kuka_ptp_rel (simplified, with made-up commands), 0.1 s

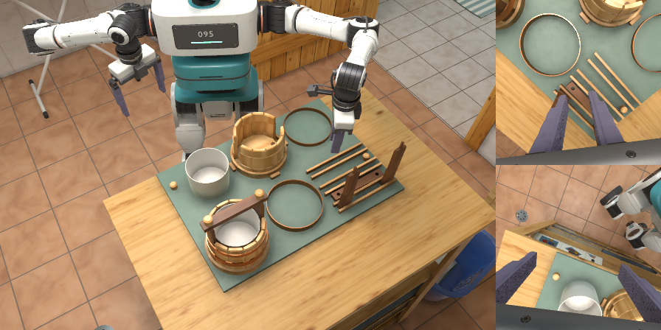R joints 115 49 -81 118 -61 106 31, 340 -190 279, 0 0 -100, -69 73 0, 128. L joints 111 49 -92 71 -81 108 -72, 519 369 263, -1 -1 -100, -100 10 1, 33. Torso joints 385. Base. Camera 1320 127 1282, -58 -1 -81, 2 100 -2

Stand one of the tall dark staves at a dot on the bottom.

L: PTP_REL {A1 -0.42, A2 -2.56, A3 -0.61, A4 -6.89, A5 -1.17, A6 -0.23, A7 3.48}
